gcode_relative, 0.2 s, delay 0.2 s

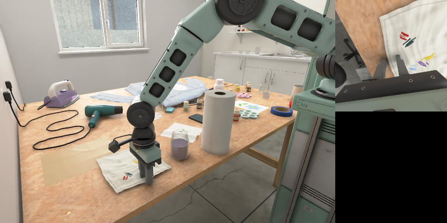R 728 -392 14, -1 0 -100, 4 -100 0, 28. Camera 935 47 422, -51 -78 -37, -83 55 0

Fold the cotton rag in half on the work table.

G91 G1 X-0.1 Y0.0 Z-0.3 A0.3 B-0.4 C0.0 S22.7
